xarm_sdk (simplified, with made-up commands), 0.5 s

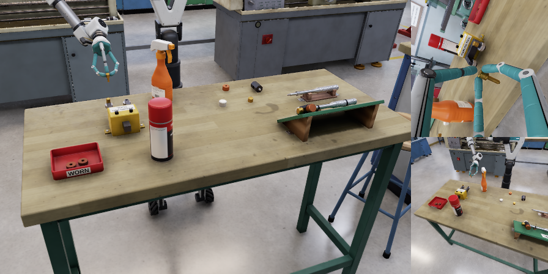R 490 -389 1093, 93 0 -37, -37 6 -93, 12, tips 0 -11 198, 11 5 199, -13 5 199. Base. Camera 1988 -496 1714, -79 29 -54, 32 95 3
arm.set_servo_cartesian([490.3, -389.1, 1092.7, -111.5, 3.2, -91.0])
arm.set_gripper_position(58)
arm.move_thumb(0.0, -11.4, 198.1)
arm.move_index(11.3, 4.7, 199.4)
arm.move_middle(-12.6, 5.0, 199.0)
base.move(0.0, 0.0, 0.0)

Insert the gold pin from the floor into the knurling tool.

arm.set_servo_cartesian([590.8, -352.0, 1129.5, -97.3, 0.9, -89.9])
arm.set_gripper_position(0)
arm.move_thumb(0.0, -12.1, 198.2)
arm.move_index(6.2, 3.8, 197.8)
arm.move_middle(-7.7, 4.1, 197.6)
base.move(0.1, 0.1, 0.0)
